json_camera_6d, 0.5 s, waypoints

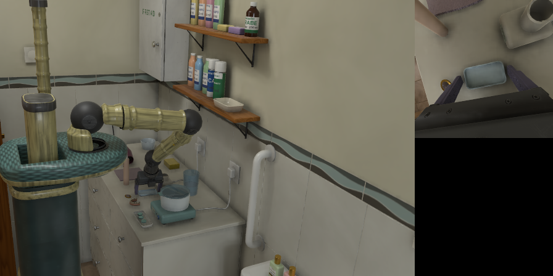R -285 250 1997, -21 72 66, 93 -7 37, 100. Camera 924, 6 -94 -33
{"arm": {"position": [-0.285, 0.250, 1.997], "rotation": [-0.309, -0.691, 0.654, 0.928, -0.069, 0.365], "gripper": 0.100}}

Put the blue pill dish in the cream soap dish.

{"arm": {"position": [-0.284, 0.242, 1.993], "rotation": [-0.309, -0.691, 0.654, 0.928, -0.069, 0.365], "gripper": 0.083}}
